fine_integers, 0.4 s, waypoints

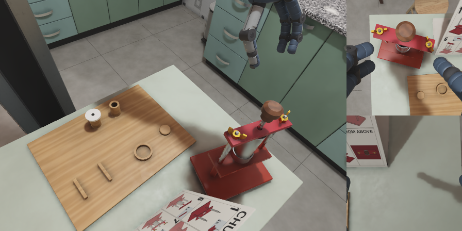R 525 -386 228, 57 -5 -82, -9 -100 1, 126, tips 0 -75 146, 12 74 147, -12 74 147. L 668 254 425, 48 -13 -87, -29 -96 -1, 69, tips 0 44 146, 12 -43 147, -12 -42 147. Base. Camera 738 -138 677, -34 49 -80, 76 65 8
52517,-38567,22848,29644,-1260,9316,12610,0,-7486,14559,1151,7365,14673,-1152,7365,14673,66842,25441,42503,29446,-4429,7829,6935,0,4386,14599,1152,-4287,14675,-1151,-4231,14676,0,0,0

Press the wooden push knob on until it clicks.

done
